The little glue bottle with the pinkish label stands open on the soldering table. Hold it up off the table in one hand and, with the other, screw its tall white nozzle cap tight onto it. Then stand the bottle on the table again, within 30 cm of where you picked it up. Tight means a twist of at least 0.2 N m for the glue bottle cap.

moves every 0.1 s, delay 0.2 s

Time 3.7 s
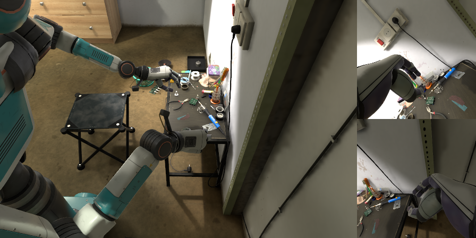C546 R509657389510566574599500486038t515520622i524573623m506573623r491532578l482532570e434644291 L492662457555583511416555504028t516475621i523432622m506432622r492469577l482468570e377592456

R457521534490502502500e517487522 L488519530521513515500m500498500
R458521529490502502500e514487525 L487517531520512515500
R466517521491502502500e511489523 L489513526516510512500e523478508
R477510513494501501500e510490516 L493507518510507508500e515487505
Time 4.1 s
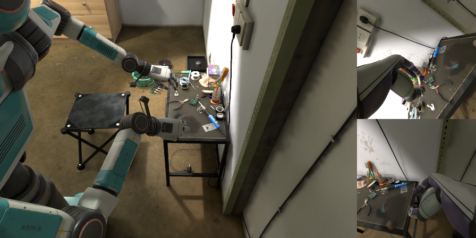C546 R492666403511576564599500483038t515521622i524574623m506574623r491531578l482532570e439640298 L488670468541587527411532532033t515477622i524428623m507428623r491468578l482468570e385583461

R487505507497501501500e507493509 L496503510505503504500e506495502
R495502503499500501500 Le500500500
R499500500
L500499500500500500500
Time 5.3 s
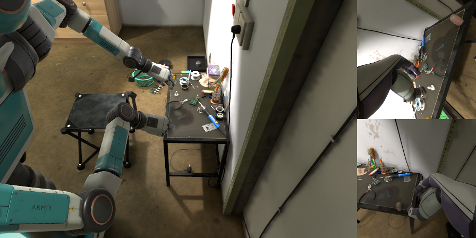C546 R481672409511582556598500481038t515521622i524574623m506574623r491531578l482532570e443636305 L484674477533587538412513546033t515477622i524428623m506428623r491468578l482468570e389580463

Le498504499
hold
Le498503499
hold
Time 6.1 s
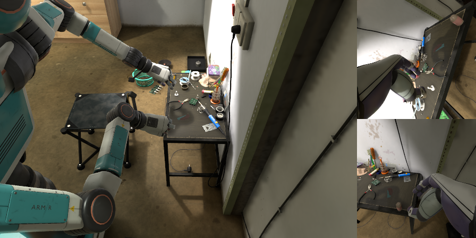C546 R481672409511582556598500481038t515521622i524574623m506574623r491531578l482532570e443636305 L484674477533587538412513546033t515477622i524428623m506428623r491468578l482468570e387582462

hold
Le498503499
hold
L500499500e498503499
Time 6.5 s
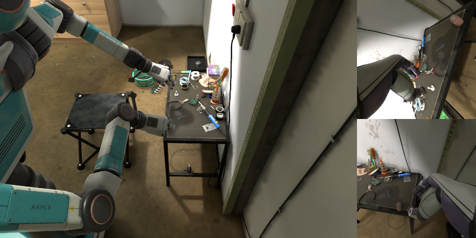C546 R481672409511582556598500481038t515521622i524574623m506574623r491531578l482532570e443636305 L484674477533587538412513546033t515477622i524428623m506428623r491468578l482468570e386584461

Le496504498
hold
hold
R500502501501500500500 L502502502498499501500e503502500
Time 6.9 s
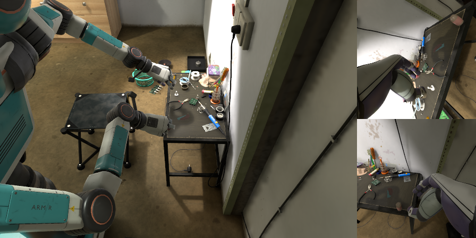C546 R481672409511582556598500481038t515521622i524574623m506574623r491531578l482532570e443636305 L484674477533587538412513546033t515477622i524428623m506428623r491468578l482468570e385585461

R501505502503499500500 L505503506496498503500e510500502
R502509503507497499500 L510506510492496506500e523497505
R503513505510496498500 L515510514488493508500e533498505
R503515506511496499500 L516511516487492509500e535501503
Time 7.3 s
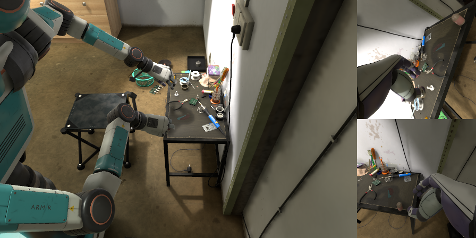C546 R482673410511580559598500482038t515521622i524574623m506574623r491531578l482532570e443637304 L485676479529589534411512543033t515477622i524428623m506428623r491468578l482468570e390585462

R503513506510496499500 L513510515488493508500
R503513504509496498500 L510510513489493507500
R503513505509496498500 L510511512489493508500e521519494
R503514506510496499500 L510514511488493509500
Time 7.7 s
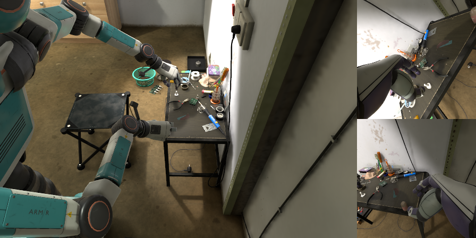C546 R483679413508570571599501488038t515521622i524574623m506574623r491531578l482532570e441638301 L491681485514597518405508531033t515477622i524428623m506428623r491468578l482468570e403588462

R503512505510497499500 L508514507489493508500
R502508503507498499500 L505509503492495505500
R500504502 L502505501496497502500
R500501501501499500500
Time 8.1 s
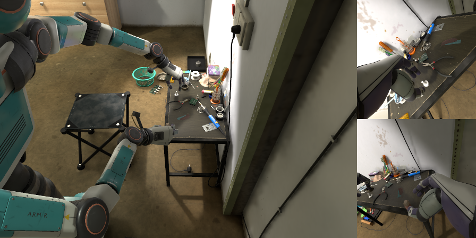C546 R484685416505559581600500493038t515521622i524574623m506574623r491531578l482532570e439640301 L494687488501600502402501521033t515477622i524428623m506428623r491468578l482468570e412598458

L500500500500500500500
hold
hold
R500502502 L500502499
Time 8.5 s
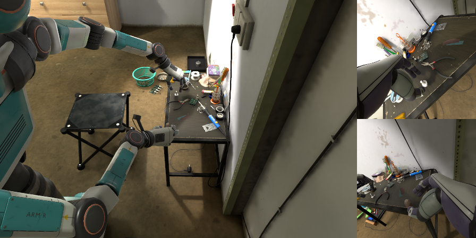C546 R484685416504558582600500495038t515521622i524574623m506574623r491531578l482532570e439640301 L494688488500600500402500519033t515477622i524428623m506428623r491468578l482468570e413599458

R500505505 L500505499
R500509509 L500509499
R500512512 L500512499
R500512513e496494521 L499513500
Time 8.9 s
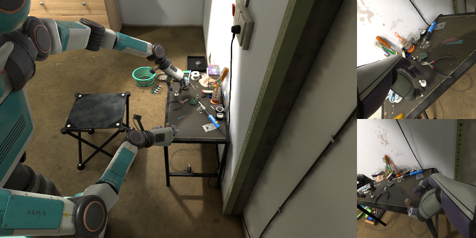C546 R484688419504558582600500495038t515521622i524574623m506574623r491531578l482532570e437639305 L494691488500600500402500519033t515477622i524428623m506428623r491468578l482468570e414601457

R500510512e497494520 L499513500
R501507509e497495516 L500509500
R500505506e497497511 L500505500
Re499498505 L500504499
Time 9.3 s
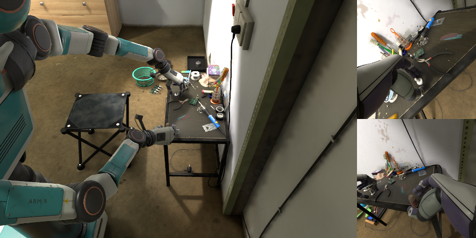C546 R484692423504557582600500495038t515521622i524574623m506574623r491531578l482532570e436637312 L494696488500600500402500519034t515477622i524428623m506428623r491468578l482468570e416605454

R500500501
Lt499499500
hold
Rt500503500i500499500m500499500 L499503499t499497500i500502500m500502500
R501500500t500506500i500495500m500496500 L499500499t499495500i500505500m500505500
R501501500t500506500m500496500 L499496499i500505500
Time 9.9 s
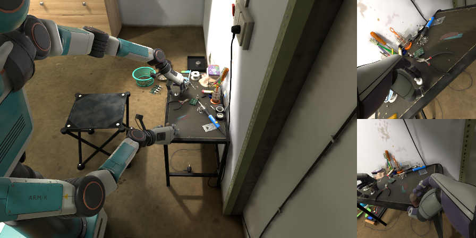C546 R484693424504558582600500495038t515521622i524574623m506574623r491531578l482532570e435636315 L494696488500600500402500519034t516477622i524428623m506428623r491468578l482468570e417605454

Rt500505500i500495500m500496500 L500496499t500495500i500505500m500505500
Rt500504500i500495500m500496500 Lt500495500i500505500m500505500
Rt500504500i500495500m500496500 Lt500495500i500505500m500505500
Rt500504500i500495500m500496500 L500499500t500495500i500505499m500505500
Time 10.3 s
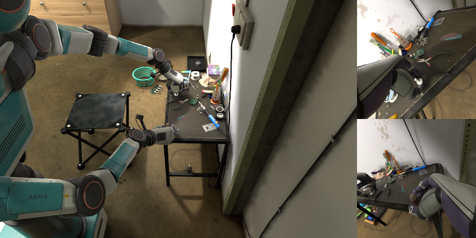C546 R485693424504558582600500495027t515527622i524569623m506570623r491531578l482532570e435636315 L494695488500600500402500519024t515472622i524434623m506433623r491468578l482468570e416604455

Rt500504500i500495499m500496500 Lt500495500i500505499m500505500
Rt500505500i500495499m500496500 Lt500495500m500504500
Rt500500499i500501500m500496500 Lt500496500i500501500m500503500
Rt500500499m500496500
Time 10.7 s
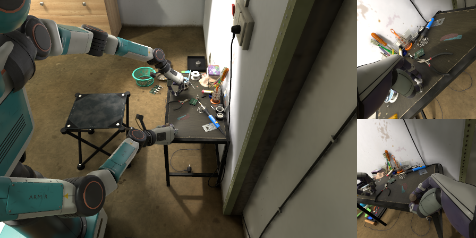C546 R485693424504558582600500495016t515532622i524562623m506564623r491531578l482532570e435636315 L494695488500600500402500519010t515465622i524441622m506441623r491468578l482468570e416604455

Rt500505498i499500500m500499499r500500499 Lt500497499i499499500m500502499
Rt501510497i499497499m500498498r500499496l501499497 Lt500492497i499502499m500504498r500501497l501500498
Rt500507499i500498500m500499499l501499496 Lm500505498r500501496l501501496
Rt500505499r500499496 Lr500501496l502501496
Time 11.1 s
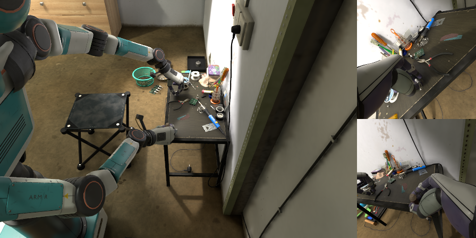C546 R485693424504558582600500495016t515532622i523563623m506562623r491531578l482532570e435636315 L494695488500600500402500519006t515463622i524441622m506442623r491468578l482468570e416604455

Rt500504499m500497499r500499496l501500497 Lt500494498i500501500r500501496l502501496
Rr500499496l501500497 Lr500501496l502500496
Rr500499496l501500497 Lr500501496l501501496
Lm499506498r500501496l501500497
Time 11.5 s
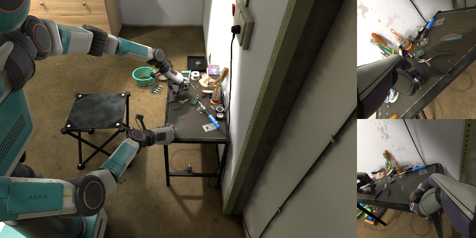C546 R485693424504558582600500495015t515534622i524563623m506563623r492530573l482531565e435636315 L494695488500600500402500519002t516460621i523443621m506442623r492470573l483469565e416604455

R500499500r500500497 L500498500r500501496l500500498
R500495500 L500490499500498500500r500501496l500499498
R501489498 L500479498500495500500
R501482495500501500500 L500465494501492500500r500500497
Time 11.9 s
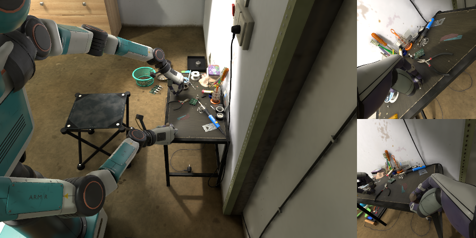C546 R485693425504558582600500495015t515533622i524563623m506563622r492529570l483531563e435636314 L494694488500600500402500519002t516459621i523443622m506442624r492471569l483469561e415602456

R501478492 L500456489501489499500
R502480490501501500500 L500459484500489499500
R502484490e510501484 L501468482500491500500
R502486491e513499485 L500473484500491500500t500496498m500506497r500500497l501500500
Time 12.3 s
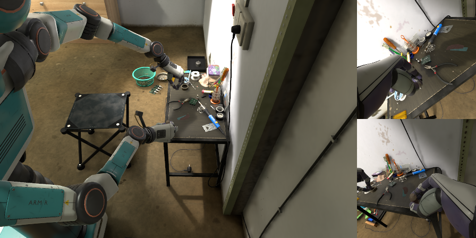C546 R485685422505558582600500494015t515533622i524563623m506563622r492530570l483531562e438638307 L494678485501600502400501505002t516459621i523443622m506442624r492471567l483469559e410579464

R502489492500500500500e510499488 L499475488500492499500e512455500
R501492493500501500500e505500492 L500483488500494500500e522459496
R500493495 L502489486499496500500
R501495495 L502489486499496500500
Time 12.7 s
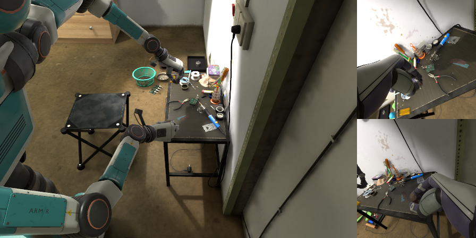C546 R486680418506557582600500493015t515533622i524563623m506563622r492530570l483531562e442638302 L494667479501600503400501493002t516460621i523443622m506442623r492471566l483469558e416559464

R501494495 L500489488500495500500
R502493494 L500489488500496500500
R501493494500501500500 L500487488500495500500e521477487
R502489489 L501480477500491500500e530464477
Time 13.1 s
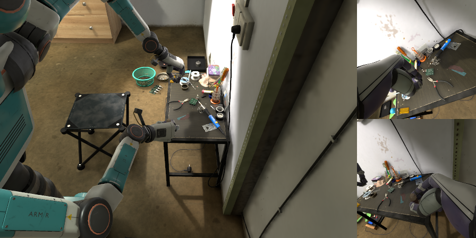C546 R487677416506557582600500492015t515533622i524563623m506563622r492530570l483531562e443638299 L495663473501600502401501486002t516460621i523443622m506442623r492471566l483469558e429545459

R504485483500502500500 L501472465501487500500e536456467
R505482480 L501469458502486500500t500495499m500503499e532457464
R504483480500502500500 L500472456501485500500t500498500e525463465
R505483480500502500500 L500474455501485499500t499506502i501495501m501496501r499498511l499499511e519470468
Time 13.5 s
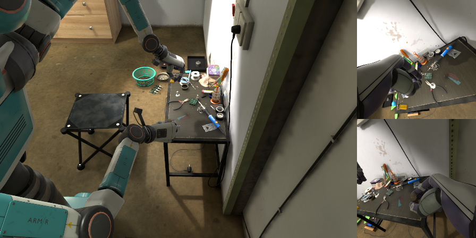C546 R488672410508557582599500490015t515533622i524563623m506563622r492530570l483531562e445638292 L495653461501600503404502472000t516456619i523444621m506447621r492471566l483469558e443528446

R505484479500502500500 L501476453501485500500t499506502i501499500r499497512l499499513e514476472
R505484479500502500500 L501478452500485500500r499498509e511481476
R504484479500502500500 L501480451500486500500i500502500l500499503e509486480
R504485479 L501482451501486500500i499502500l500499501e508493486
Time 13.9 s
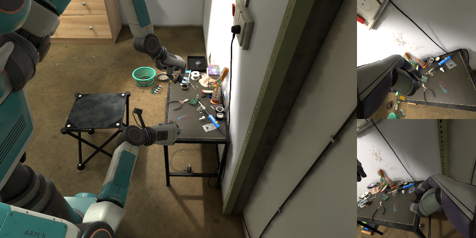C546 R491665401511557581599500487015t515533622i524563623m506563622r492530570l483531562e447637283 L496641440501600505413504451003t515461621i524442622m507443622r492469577l482469569e450517434

R505485478500502500500 L501484450501486500500i499500500e509500492
R505485478 L501486450501486500500e512506496
R505485478500502500500 L501487450500486500500i500499500e516513496
R505486478 L501489449500487499500e522518492
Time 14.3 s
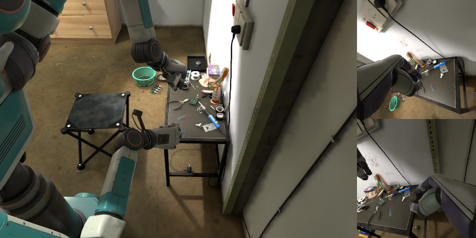C546 R493658391513557581599501484015t515533622i524563623m506563622r492530570l483531562e449636275 L497634418501600507426505433003t515462622i523443622m507443622r491469578l482468570e454517429

R505485478501502500500 L501490448501487499500e528522487
R505485478501502500500 L501493448501487500500e531524483
R505485479500502500500 L502496448500487500500e532531482
R505485481500502500500 L502500450500488499500e532546487
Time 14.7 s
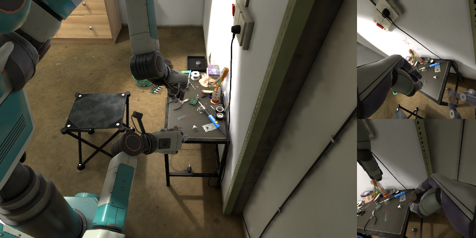C546 R495652381515557581598501481015t515533622i524563623m506563622r492530570l483531562e450634266 L497629396500600509441507420004t515462622i523443622m507443622r491469578l482468570e466526423

R504486482 L502504454500490499500e529563494
R502488488500501500500 L501507468500492499500e520560498
R501491493 L500509483499495499500e510544499
L501508493e504524500
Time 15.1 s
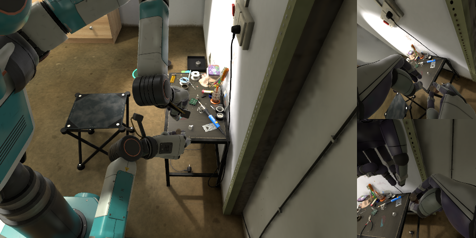C546 R497646373517557580598501479015t515533622i524563623m506563622r492530570l483531562e451631260 L498629375498600510455508411004t515462622i523443622m507443622r491469578l482468570e478549419

R501499499 Le501508500
L500500500500500500500
hold
L500500501
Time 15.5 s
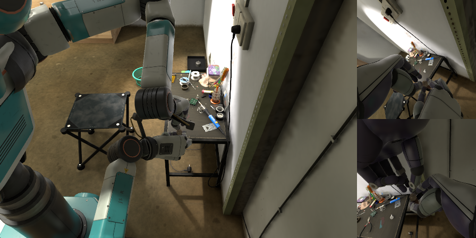C546 R498644372517557580598501478015t515533622i524563623m506563622r492530570l483531562e452631259 L498632372499600509458508410004t515462622i523443622m507443622r491469578l482468570e479555419

L500498506500505500500e496493505
L500496512499512500500e489483515
L501495523498521500500e477481532
L501495533499530501500e464482546
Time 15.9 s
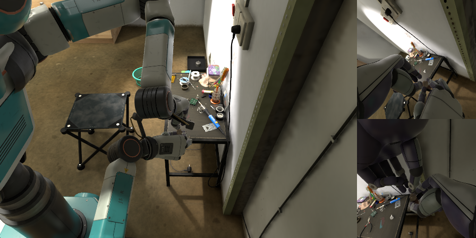C546 R498644372517557580598501478015t515533622i524563623m506563622r492530570l483531562e452631259 L498631374499600509453508412004t515462622i523443622m507443622r491469578l482468570e477551422

Re499500500 L500498537499534502500e452482553
L499499536498535502500e441492556
L499503535498535501500
L499507535498534501500
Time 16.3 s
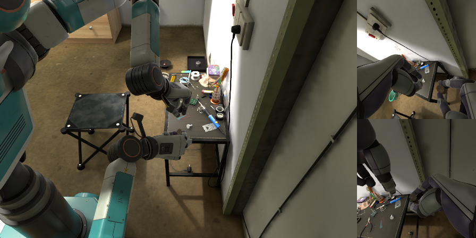C546 R498644372517557580598501478015t515533622i524563623m506563622r492530570l483531562e451631259 L498630388500600507419504441004t515462622i523443622m507443622r491469578l482468570e457545444

L499508533499532501500
L500510530499530501500
L500511527499528501500
L499511525499527501500
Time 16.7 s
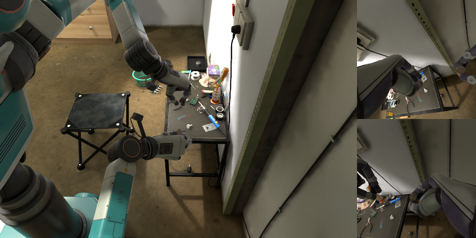C546 R498644372517557580598501478015t515533622i524563623m506563622r492530570l483531562e452631259 L498633403501600504401502488004t515462622i523443622m507443622r491469578l482468570e425557462

L499512524499526501500
L499514524499526501500
L500515525499527501500
L500514523499525500500
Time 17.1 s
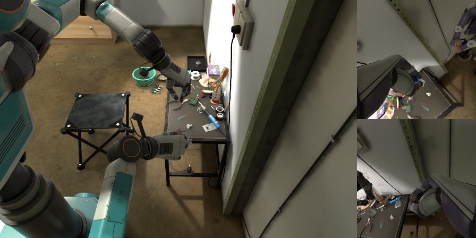C546 R498644372517557580598501478015t515533622i524563623m506563622r492530570l483531562e452631259 L498639414500600502404500528004t515462622i523443622m507443622r491469578l482468570e407573465

L500510517499518500500
L500506510500512500500
L500502505
hold
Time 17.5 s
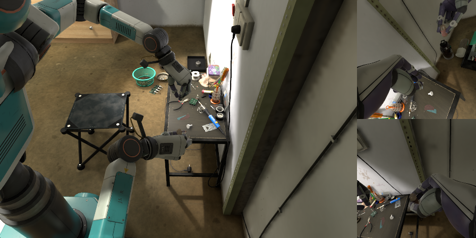C546 R498644372517557580598501478015t515533622i524563623m506563622r492530570l483531562e452631259 L498644422500600500417500556004t515462622i523443622m507443622r491469578l482468570e406574465

hold
hold
hold
hold
L499500499
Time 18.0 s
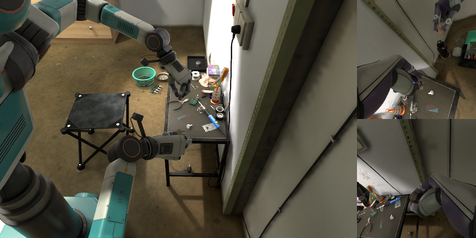C546 R498644372517557580598501478015t515533622i524563623m506563622r492530570l483531562e452631259 L498645423500600500419500559004t515462622i523443622m507443622r491469578l482468570e406574465

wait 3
Lt500503501i501496501m500501500
Lt500514503i500483502m499505496
Lt500526503i498473501m498516482
Lt501533502i494464497m499518471
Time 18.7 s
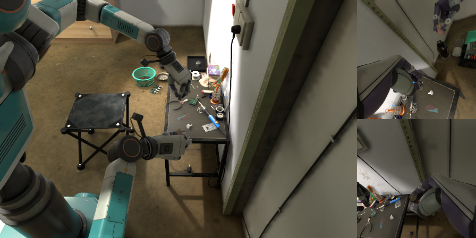C546 R498644372517557580598501478015t515533622i524563623m506563622r492530570l483531562e452631259 L498645423500600500419500559005t515462622i524442622m507443622r491469578l482468570e406574465

Lt501531498i493472495m500513472
Lt500521497
Lt499513497i497493498m501501493
Lm501500497
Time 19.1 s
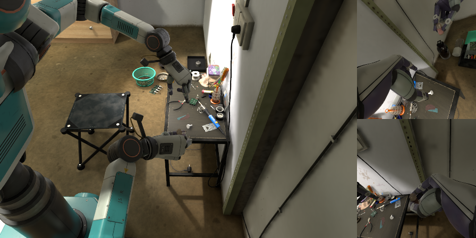C546 R498644372517557580598501478015t515533622i524563623m506563622r492530570l483531562e452631259 L498645423500600500419500559053t516500624i517401620m505463591r491469578l482468570e406574465

Lt500504499
Le498507499
Rt502504499i499497499 L499499500
Le496514498
